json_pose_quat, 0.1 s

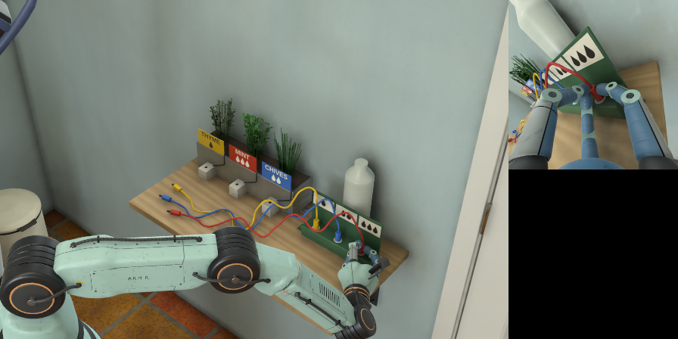R 728 -51 51, 63 77 -5, 28 -28 -92, 10, tips 0 -14 146, 12 7 147, -7 -9 140. Base. Camera -115 -1028 1290, 38 69 -62, 87 -49 0
{"arm": {"position": [0.728, -0.051, 0.051], "rotation": [0.590, -0.716, 0.102, -0.359], "gripper": 0.010, "thumb": [0.000, -0.014, 0.146], "index": [0.012, 0.007, 0.147], "middle": [-0.007, -0.009, 0.140]}, "base": [0.000, 0.000, 0.000]}

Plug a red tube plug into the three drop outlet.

{"arm": {"position": [0.728, -0.049, 0.048], "rotation": [0.589, -0.718, 0.105, -0.354], "gripper": 0.026, "thumb": [0.000, 0.005, 0.132], "index": [-0.014, -0.008, 0.123], "middle": [0.011, -0.009, 0.125]}}
